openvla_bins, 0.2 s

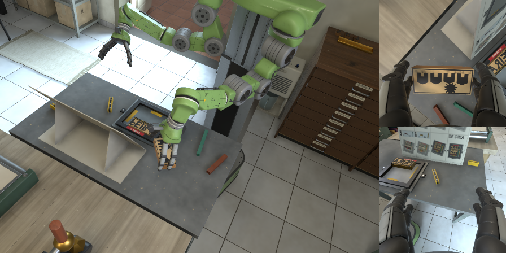R -370 -333 1403, -23 97 -9, -97 -23 2, 126, tips 18 -74 147, 18 74 147, -18 74 146, -18 -74 147. L -107 89 1031, -39 66 64, -27 -75 61, 126, tips 18 74 147, 18 -74 147, -18 -69 148, -18 69 148. Base. Camera 1007, 14 -66 -74

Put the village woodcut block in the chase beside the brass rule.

128 128 128 128 128 128 255 128 128 128 128 128 128 128 128 128 128 128 128 123 106 135 123 150 157 255 128 128 128 128 128 128 128 128 128 128 128 128 128 128 128
